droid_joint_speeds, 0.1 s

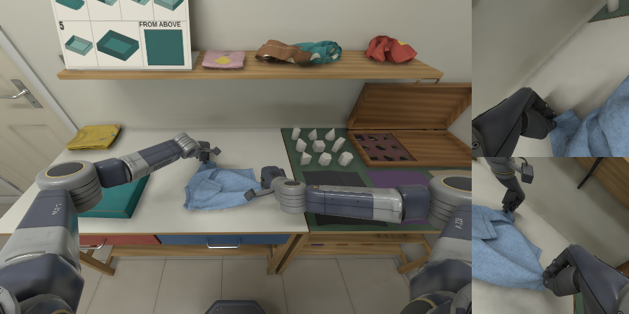R joints 42 76 -115 106 13 -59 90, 521 -109 872, 24 3 -97, 97 10 24, 0, tips 14 38 125, 22 48 125, 4 48 126, -13 47 122, -27 49 109. L joints 23 74 -101 54 58 -36 38, 690 134 828, 5 -1 -100, -98 18 -5, 0, tips 13 -40 124, 21 -47 125, 2 -49 126, -12 -47 122, -27 -49 110. Torso joints 582. Base. Head 0 46. Camera 115 0 1445, 69 0 -72, 0 -100 0

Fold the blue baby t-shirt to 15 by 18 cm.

[0.03, -0.01, -0.01, -0.01, -0.02, 0.03, -0.01, 1.00, 0.000, -0.011, 0.010, 0.000, 0.000, 0.000, 0.000, 0.000, 0.000, 0.000, 0.000, 0.000, 0.000, 0.000, 0.000, 0.00, -0.01, 0.00, -0.01, 0.00, 0.01, 0.00, 1.00, 0.000, 0.000, 0.000, 0.000, 0.000, 0.000, 0.000, 0.000, 0.000, 0.000, 0.000, 0.000, 0.000, 0.000, 0.000, 0.006, 0.000, 0.000, 0.00, 0.00, 0.00]
